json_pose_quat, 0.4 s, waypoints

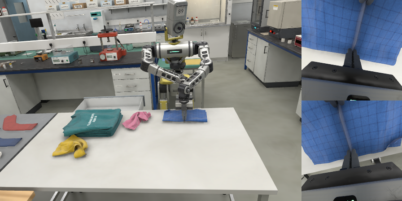R 441 58 827, 5 0 -100, -6 -100 0, 2. L 564 52 826, 0 0 -100, 5 100 0, 3. Base. Camera 1856 11 1571, -90 -12 -42, -10 99 -8
{"right": {"position": [0.441, 0.058, 0.827], "rotation": [0.002, -0.999, 0.029, -0.026], "gripper": 0.002}, "left": {"position": [0.564, 0.052, 0.826], "rotation": [0.000, 0.027, 1.000, 0.000], "gripper": 0.003}, "base": [0.000, 0.000, 0.000]}

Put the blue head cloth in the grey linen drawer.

{"right": {"position": [0.440, 0.057, 0.859], "rotation": [0.000, -0.999, 0.030, -0.027], "gripper": 0.000}, "left": {"position": [0.563, 0.051, 0.858], "rotation": [0.003, 0.029, 1.000, 0.001], "gripper": 0.000}, "base": [0.000, 0.000, 0.001]}
